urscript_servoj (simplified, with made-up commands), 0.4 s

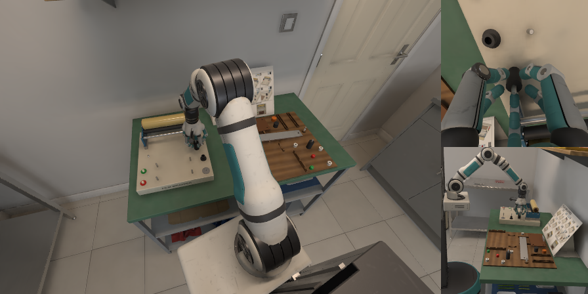R joints 2 37 96 0 47 -11, 625 -16 103, 0 0 -100, 99 16 0, 38, tips 0 -27 147, 25 -8 146, 16 22 146, -16 22 147, -25 -8 147. Torso joints 697. Base. Camera 11 152 819, 57 -29 -77, -45 -89 0
servoj([0.0303, 0.6404, 1.6833, 0.0008, 0.8193, -0.1868])
rq_move(194)
set_thumb([0.000, -0.027, 0.147])
set_index([0.025, -0.008, 0.146])
set_middle([0.016, 0.022, 0.146])
set_ring([-0.016, 0.022, 0.147])
set_little([-0.025, -0.008, 0.147])
set_torso([0.697])
set_base([0.000, 0.000, 0.0000])

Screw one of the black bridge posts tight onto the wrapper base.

servoj([0.0306, 0.6399, 1.6856, 0.0020, 0.8168, -1.0470])
rq_move(195)
set_thumb([0.000, -0.028, 0.147])
set_index([0.026, -0.009, 0.147])
set_ring([-0.017, 0.022, 0.146])
set_little([-0.026, -0.008, 0.146])
set_base([0.000, 0.000, 0.0001])
